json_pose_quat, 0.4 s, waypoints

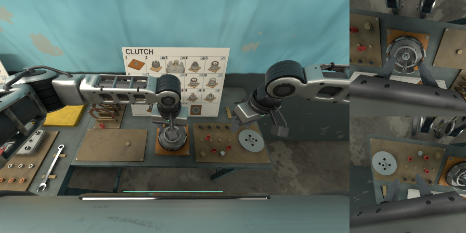R 322 -231 133, 0 0 -100, -33 94 0, 42. L 335 15 88, 0 0 -100, 12 99 0, 62. Base. Head 0 57. Camera 110 0 528, 54 0 -84, 0 -100 0
{"right": {"position": [0.322, -0.231, 0.133], "rotation": [0.001, -0.167, 0.986, 0.000], "gripper": 0.042}, "left": {"position": [0.335, 0.015, 0.088], "rotation": [0.001, 0.058, 0.998, 0.000], "gripper": 0.062}, "base": [0.000, 0.000, 0.000], "head": [-0.002, 1.000]}

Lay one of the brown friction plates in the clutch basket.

{"right": {"position": [0.322, -0.230, 0.134]}, "left": {"position": [0.355, 0.085, 0.118], "rotation": [0.001, 0.298, 0.955, 0.001], "gripper": 0.023}, "head": [0.000, 0.998]}
